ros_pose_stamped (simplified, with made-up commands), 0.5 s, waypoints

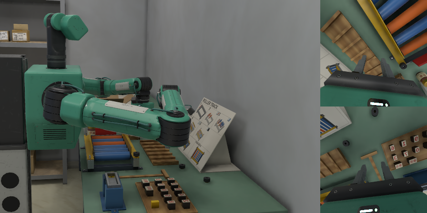R 494 -87 149, -1 0 -100, -22 -98 0, 44. L 452 268 140, 0 0 -100, -69 73 0, 44. Base. Camera 105 -1600 600, 22 96 -19, 97 -22 3
right_pose: {position: {x: 0.4942, y: -0.0874, z: 0.1494}, orientation: {x: -0.994, y: 0.109, z: 0.003, w: 0.002}}
right_gripper: {position: 0.0444}
left_pose: {position: {x: 0.4521, y: 0.2680, z: 0.1396}, orientation: {x: -0.370, y: 0.929, z: 0.000, w: 0.001}}
left_gripper: {position: 0.0437}
base: {forward: 0.0000, left: 0.0000, turn_left: 0.000}

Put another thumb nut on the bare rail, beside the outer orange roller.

right_pose: {position: {x: 0.6331, y: -0.2258, z: 0.1501}, orientation: {x: -0.990, y: -0.138, z: -0.001, w: 0.004}}
left_pose: {position: {x: 0.5440, y: 0.0995, z: 0.1402}, orientation: {x: -0.630, y: 0.777, z: -0.004, w: 0.000}}
base: {forward: -0.0001, left: -0.0001, turn_left: 0.000}
